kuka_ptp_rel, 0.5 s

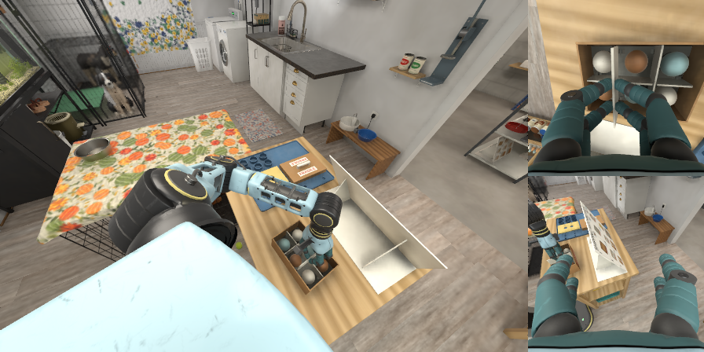R joints 12 41 23 113 -87 90 -128, 477 -287 391, 47 73 -49, 84 -54 -2, 112, tips 19 -66 131, 19 66 131, -19 66 131, -19 -66 131. L joints 36 44 -65 119 58 -88 -29, 340 106 112, -7 -14 -99, 8 99 -15, 0, tips 19 5 129, 19 -11 131, -19 -10 131, -19 6 130. Torso joints 850. Base. Head 52 49. Camera 102 60 707, 41 52 -75, 78 -62 0

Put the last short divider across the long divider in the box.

R: PTP_REL {A1 0.06, A2 0.01, A3 -0.07, A4 -0.10, A5 -0.01, A6 -0.01, A7 -0.04}
L: PTP_REL {A1 -2.33, A2 0.68, A3 -1.83, A4 0.17, A5 -5.19, A6 3.90, A7 0.30}
L: GRIP(0.5)
